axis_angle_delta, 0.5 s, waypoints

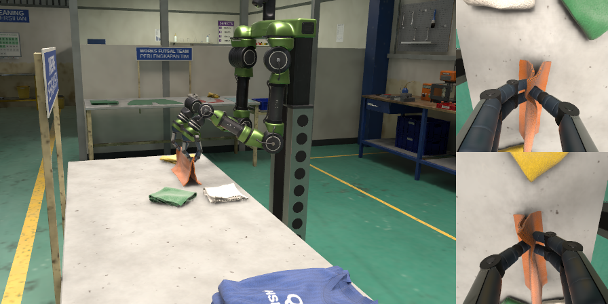R 453 -118 925, -2 0 -100, -100 0 2, 0, tips 0 -8 145, 12 9 146, -12 7 146. L 452 111 925, -1 0 -100, 100 1 -1, 0, tips 0 4 145, 12 -11 146, -12 -11 146. Base. Camera 934 2051 1441, -31 -92 -23, -95 32 1

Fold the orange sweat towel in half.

right position: -4.7 -0.1 4.9; rotation: -0.03 1.00 0.01 3.4; thumb: 0.0 2.5 -1.5; index: 0.0 -2.0 -1.0; middle: 0.0 -2.0 -1.0
left position: -4.8 0.0 4.9; rotation: -0.06 1.00 0.01 3.6; gripper: 0.1; thumb: 0.0 -2.6 -1.7; index: 0.0 2.2 -1.0; middle: 0.0 2.1 -1.0
base: 0.0 0.0 0.0
